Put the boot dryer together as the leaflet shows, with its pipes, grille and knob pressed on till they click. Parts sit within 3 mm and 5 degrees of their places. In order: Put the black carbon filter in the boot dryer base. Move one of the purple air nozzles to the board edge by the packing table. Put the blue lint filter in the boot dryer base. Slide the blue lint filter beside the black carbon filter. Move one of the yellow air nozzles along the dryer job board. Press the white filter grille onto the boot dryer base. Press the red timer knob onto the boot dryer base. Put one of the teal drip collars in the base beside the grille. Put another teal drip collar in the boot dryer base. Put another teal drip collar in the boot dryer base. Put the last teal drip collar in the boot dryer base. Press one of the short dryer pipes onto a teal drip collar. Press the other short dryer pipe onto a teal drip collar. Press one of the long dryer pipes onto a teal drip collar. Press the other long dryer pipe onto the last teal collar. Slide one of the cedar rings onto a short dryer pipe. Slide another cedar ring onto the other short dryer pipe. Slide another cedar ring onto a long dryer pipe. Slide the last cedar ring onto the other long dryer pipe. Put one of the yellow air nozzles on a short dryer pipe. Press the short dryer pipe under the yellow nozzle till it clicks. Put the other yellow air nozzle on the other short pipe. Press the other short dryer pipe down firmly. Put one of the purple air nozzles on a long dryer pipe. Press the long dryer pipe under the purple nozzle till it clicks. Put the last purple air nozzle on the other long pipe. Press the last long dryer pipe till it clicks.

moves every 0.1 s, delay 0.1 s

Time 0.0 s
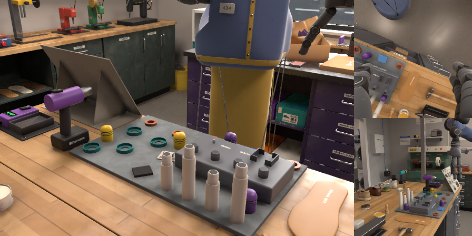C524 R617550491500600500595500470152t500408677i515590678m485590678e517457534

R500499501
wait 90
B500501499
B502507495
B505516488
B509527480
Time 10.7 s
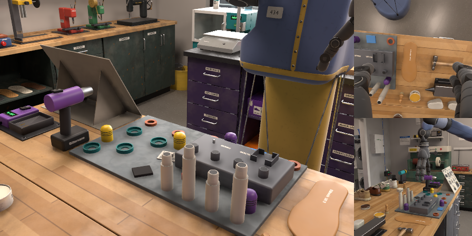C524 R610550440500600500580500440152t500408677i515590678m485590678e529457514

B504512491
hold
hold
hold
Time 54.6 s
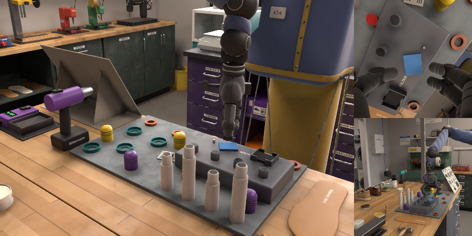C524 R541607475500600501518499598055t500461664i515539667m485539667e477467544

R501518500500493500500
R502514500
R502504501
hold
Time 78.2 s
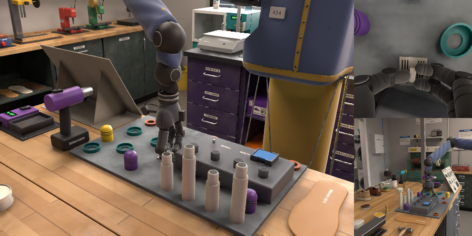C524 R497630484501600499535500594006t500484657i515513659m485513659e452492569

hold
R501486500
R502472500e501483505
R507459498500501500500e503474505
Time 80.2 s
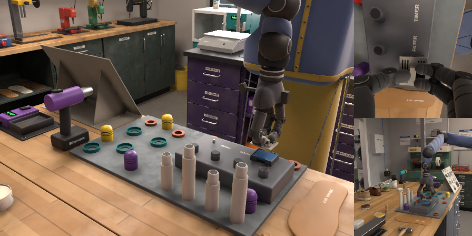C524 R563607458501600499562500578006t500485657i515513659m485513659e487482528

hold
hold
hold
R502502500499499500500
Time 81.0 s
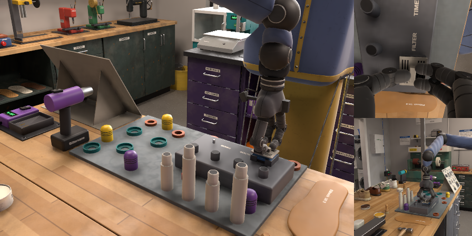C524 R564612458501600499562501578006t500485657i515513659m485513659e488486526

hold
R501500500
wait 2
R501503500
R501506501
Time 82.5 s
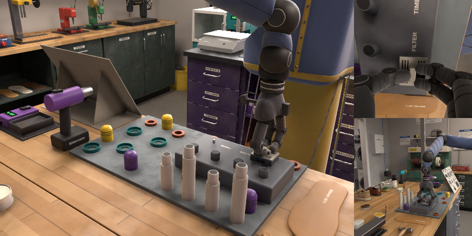C524 R564613458501600499562501578006t500485657i515513659m485513659e488488525

hold
Rt500513492i500489494m500488494
Rt500505497i500496498m500496498
Rt500499500i500501500m500501500
Rt500498500i500502500m500502500
R501498500t500497499i500503499m500503499
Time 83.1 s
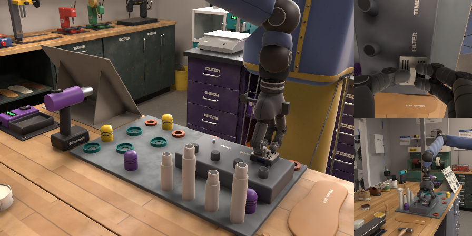C524 R564613458501600498562501578008t500484658i515514660m485514660e488487526

Rt500496499i500504499m500504499
Rt500496500i500505500m500505500
Ri500504501
Rt500499501
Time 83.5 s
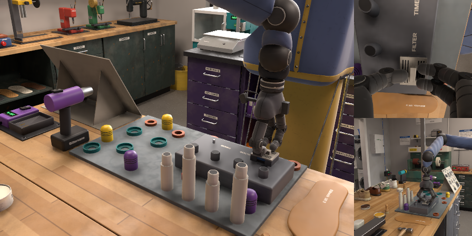C524 R564613458501600498562501578016t500479657i515518659m485518659e488487526

hold
R501498500
R501493500
R501487500
R502485501
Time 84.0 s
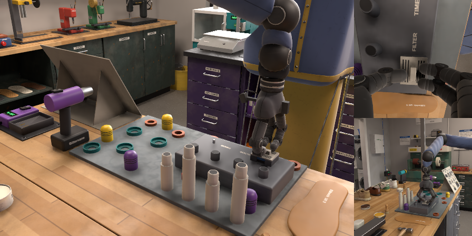C524 R564612458501600499562501578019t500478658i515520660m485520660e487486526

R502485501
hold
R501497500
hold
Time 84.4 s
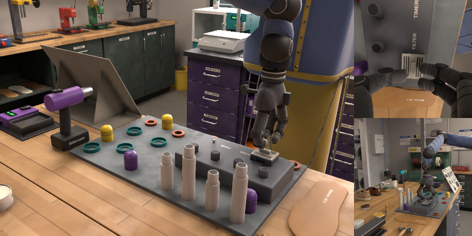C524 R564606458501600498562501578019t500478658i515520660m485520660e487483527

R501499500
Rt500499501i500501501m500501501
Rt500492508i500509508m500509508
Rt500472518i500530518m500530518
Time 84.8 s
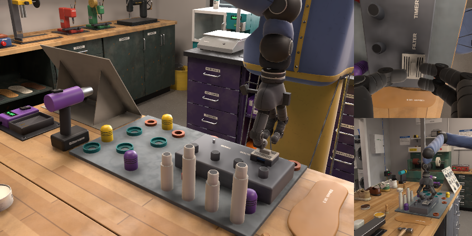C524 R564606458501600498562501578021t500477659i515521661m485521661e487483527

Rt500452519i500547518m500547518
Rt500443509i500553510m500553510
Rm500537502
Rt500478496i500519498m500519498
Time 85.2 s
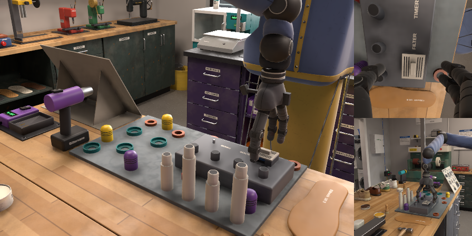C524 R564606458501600498562501578131t500422680i515575681m485575681e487483527

Rt500492498i500511498m500511498
Ri500507498
Rm500504499
R501499500t500505500i500497500m500496500
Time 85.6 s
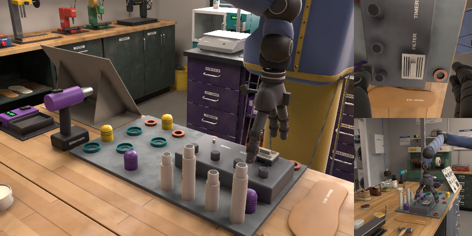C524 R564606458501600498562501578152t500408677i515590678m485591678e487483527

R496498500500496500500t500512500i500488500m500488500e499497502
R491498499500491500500t500511500
R485497498500485500500t500510499i500490499m500490499
R482497498500482500500t500507499i500490499m500490499
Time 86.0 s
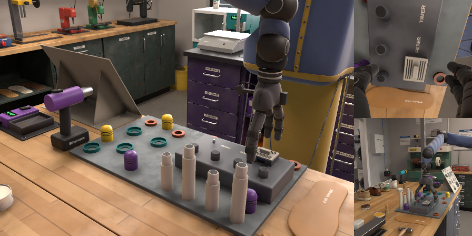C524 R561606458501600499554500584136t500420677i515578679m485579679e487482528

R480496498500481500500t500506500i500489500m500489500
R480497498500481500500t500506500i500488500m500489500
R480497498500481500500t500507500i500488500m500488500
R480497498500481500500t500507500i500488500m500489500e496491507
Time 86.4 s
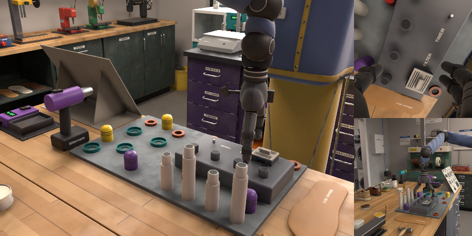C524 R552605457502600499528500596114t500429677i515564678m485565678e483479532

R480496498500481501500t500508500i500488500m500488500
R480496498500481501500t500508500i500488500m500488500
R480497498500481500500t500509500i500488500m500488500
R479496498500481500500t500509500i500488500m500488500
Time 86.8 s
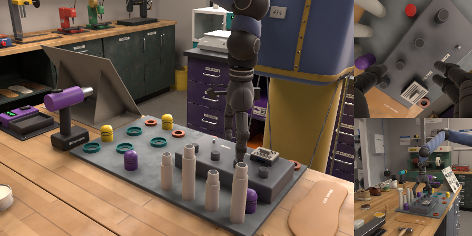C524 R542604456501600500499500600090t500438677i515550678m485551678e482474535

R479496498500481501500t500509500i500488500m500488500
R480496498500481501500t500509500i500488500m500488500
R481497498500481501500t500511500i500488500m500488500
R481497498500481500500t500512500i500495500m500494500
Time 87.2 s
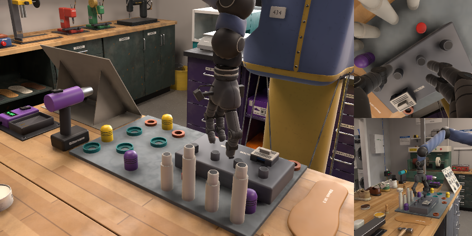C524 R532603455501600500470500595064t500449677i515535678m485536678e480471538

R480496498500481500500t500512500i500495500m500495500e499491506
R479496499500481501500t500512500i500497500m500496500
R480496499500480501500t500508500i500499500m500499500
R480497498500481500500t500507498i500493498m500492498
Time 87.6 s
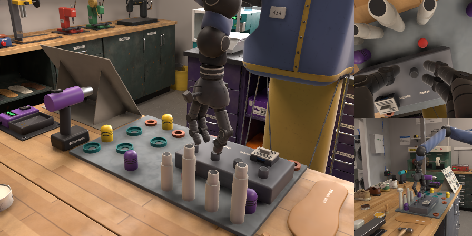C524 R523602454500600501444500583043t500464677i515529678m485529678e480467541

R479499497500481500500t500503500i500499500m500499500
R480504498499481500500t500507498i500495499m500495499
R483519499499483501500t500516495i500489497m500489497
R486534499500486501500t500502500i500499500m500499500e493526494
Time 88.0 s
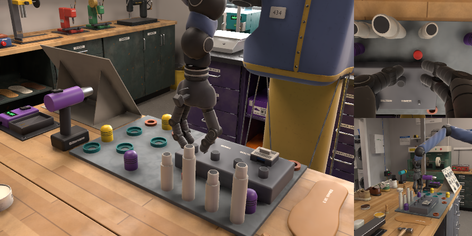C524 R515603453500600500424500566034t500470676i515526677m485526678e479464543

R492537500500491500500t500496502i500505501m500505501e489537493
R497529500i500508502m500508502e491531495
R501515500e497516496
Re500507497
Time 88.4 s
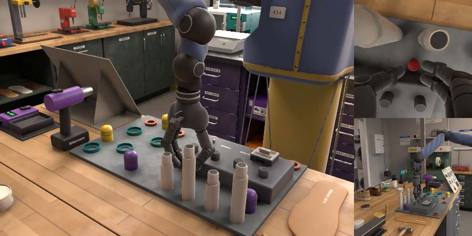C524 R510617453501600501416500554032t500472676i515526677m485526678e476475541

R502498501500500501500
hold
R501500500
R502507500
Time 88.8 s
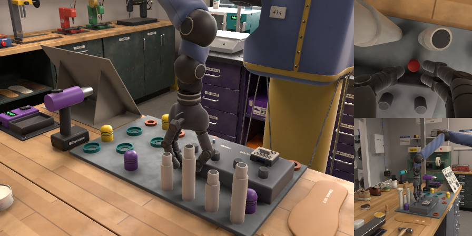C524 R510618453500600500416500554034t500471676i515528678m485528678e476476541

R502514500
R502515501499500501500
R502511501
R502505500
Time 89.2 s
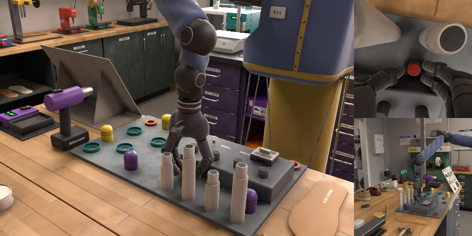C524 R510624453499600500416499554034t500471676i515528678m485528678e476480539

R502501500500500500500
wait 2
Rt500503500i500497500m500496500
Rt500504500i500496500
Ri500496500m500495500
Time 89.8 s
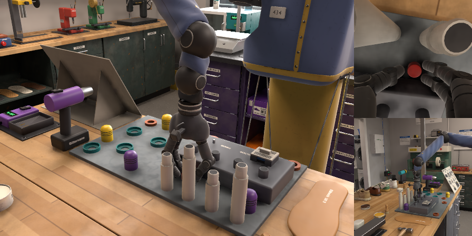C524 R511625453499600500416499554033t500472676i515527678m485527678e476481539

Rt500504500i500496500m500495500
Rt500504500i500496500m500495500
Rt500504500i500496500m500495500
Rt500499500i500499500m500501500
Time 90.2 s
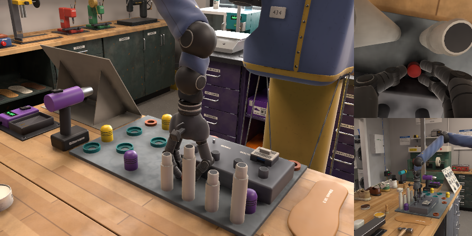C524 R511625453499600500416499554023t500477676i515523678m485521678e476481539

Rt500502499i500499499m500498499
Rt500506498i500496499m500496498
Rt500509497i500494498m500493498
hold
Ri500494498
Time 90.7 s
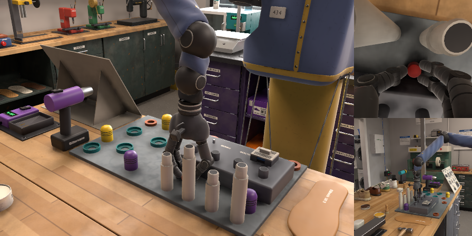C524 R511625453499600500416499554020t500478676i515521678m485520678e476481539

hold
hold
R501486500
R501471500
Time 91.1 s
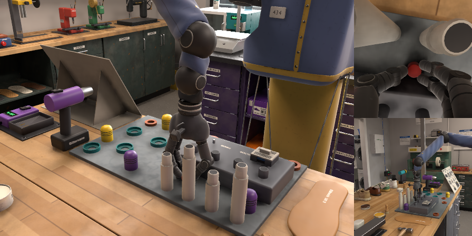C524 R511625453499600500416499554020t500478676i515521678m485520678e476481539

R502456502500501500500
R506451507500502500500
R514455517500507500500
R523468531501513500500
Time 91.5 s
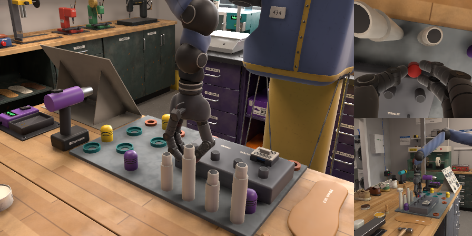C524 R511609454499600499417500555020t500478676i515521678m485520678e475471544

R529484539501517499500e491491517
R531495543501518499500e489499515
R533501544501518499500e489506512
R531505541501517499500
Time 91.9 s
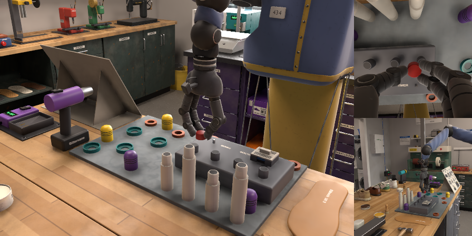C524 R522601470499600499431500573020t500478676i515521678m485520678e471465553

R523513529501512499500
R513519516501507500500
R506514506
hold
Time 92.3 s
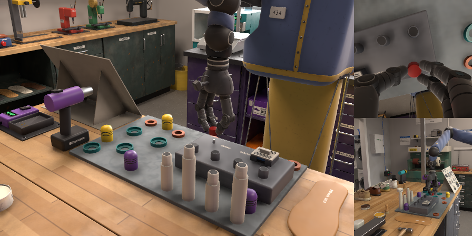C524 R532606482500600499446500584020t500478676i515521678m485520678e468470554

R501499501501500499500
hold
hold
R502502500
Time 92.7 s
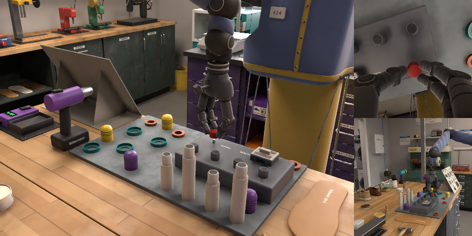C524 R532607483501600501447500585020t500478676i515521678m485520678e467471554

R502506501
R501507501499500501500
R501507501
R502505501
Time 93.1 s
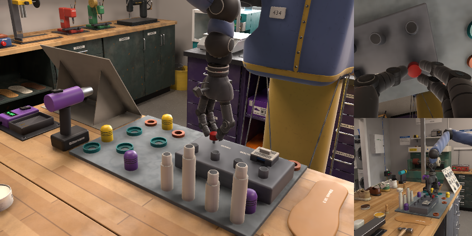C524 R532609483501600500447500585020t500478676i515521678m485520678e467472553

R502504500
R501504500
R501504500
R502502501
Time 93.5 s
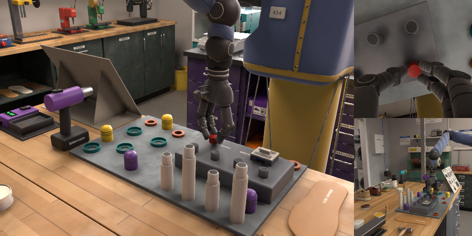C524 R532612483500600500447500585020t500478676i515521677m485520678e467474553

R502500501
hold
hold
Rt500515494i500489496m500489496
R502501500t500524489i500481493m500481492
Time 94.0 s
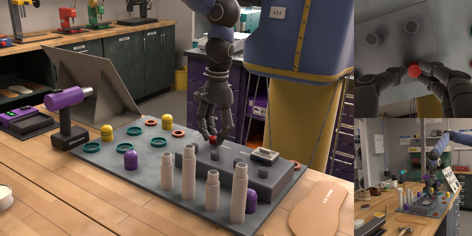C524 R532613483500600500447500585020t500478676i515521677m485519678e467475553

R502503501t500528487i500478492m500478491
R501505501
R501507501i500478492
R501509501m500480492
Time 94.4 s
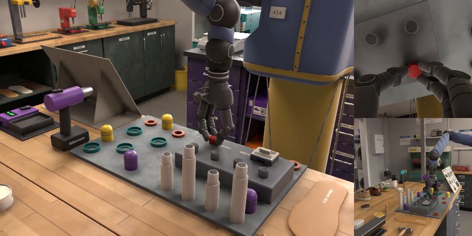C524 R532613483500600500447500585017t500479675i515520677m485518677e467475552

Ri500479492e500505498
hold
hold
R501503501
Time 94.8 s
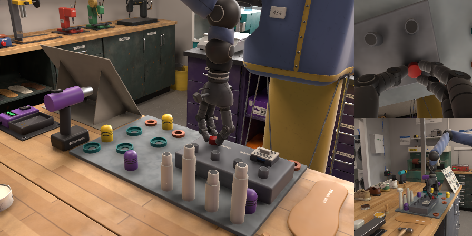C524 R532614483500600500447500585017t500479675i515520677m485518677e468475552

R502500501
R502498501
R502496501
hold
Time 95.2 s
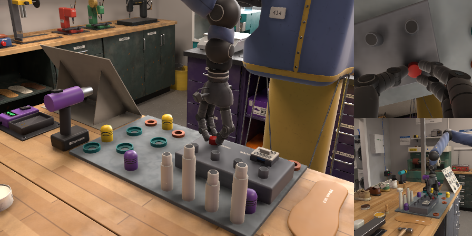C524 R532613483500600500447500585017t500479675i515520677m485518677e468474552

hold
Rt500521491i500484494m500484494
Rt500507497i500494498m500495498
Rt500499500i500501500m500501500
Rt500498500i500502500m500502500
Rt500498500i500503500m500503500
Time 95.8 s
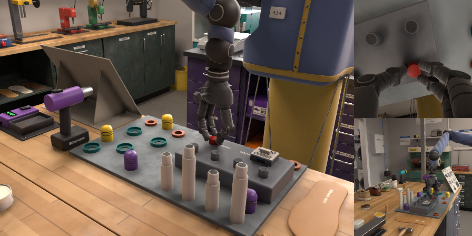C524 R532613483500600500447500585020t500477676i515521677m485519677e467474552

Rt500497500i500504500m500504500
Rt500487500i500513500m500515500
R501499500t500483501i500518501m500519501
Ri500514501
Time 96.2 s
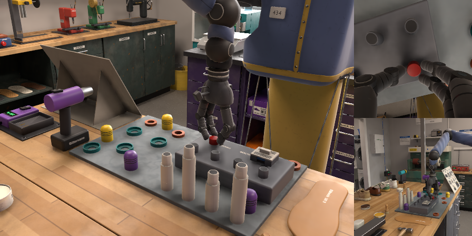C524 R532613483500600500447500585032t500472676i515527677m485525677e467474553

Rm500509500
Rt500497500
hold
R501497500
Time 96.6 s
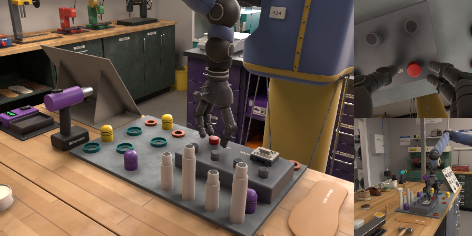C524 R532613483500600500447500585059t500458677i515540678m485540678e467474553

R498486502500501500500
R492477505500503500500
R477480513500508500500
R461490521500514500500e477498538
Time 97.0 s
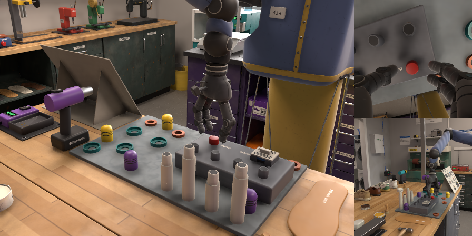C524 R530608484500600500449501586061t500458677i515540678m485541678e466471556

R452498525500517500500e474501544
R451502526501517500500
R452504526501517500500
R453505525500517500500
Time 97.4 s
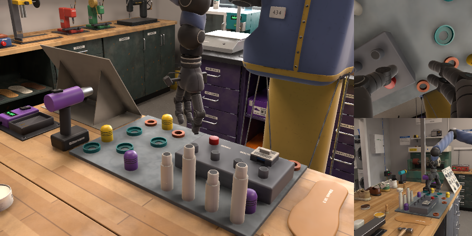C524 R514606493501600499466501594061t500458677i515540678m485541678e456471574

R456512523500516501500e482513537
R462521521501514501500e486516527
R476526513501508501500e490519513
R490526506500504501500e494518502
